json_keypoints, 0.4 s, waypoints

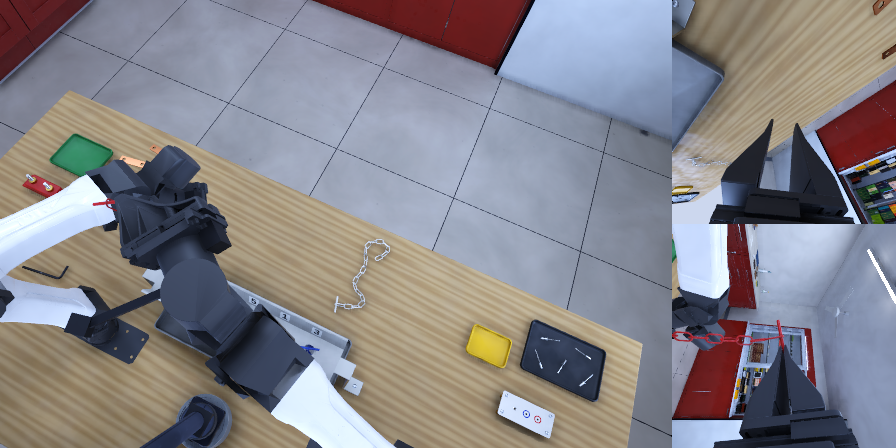R 188 114 1311, 59 81 5, -29 15 95, 2. L 328 240 932, 40 -8 -91, 78 55 30, 27. Camera 54 -198 1788, 42 14 -90, 42 -90 6
{"right": {"points": [117.1, 17.1, 1304.7, 191.1, 112.2, 1300.7, 184.6, 115.4, 1321.9]}, "left": {"points": [279.9, 249.7, 1041.5, 346.5, 253.5, 938.9, 309.5, 227.3, 924.9]}}

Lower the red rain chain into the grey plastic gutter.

{"right": {"points": [133.8, 24.9, 1181.8, 206.2, 114.7, 1147.1, 205.2, 120.6, 1166.2]}, "left": {"points": [279.8, 249.5, 1041.6, 346.5, 253.4, 939.1, 309.5, 227.2, 925.0]}}
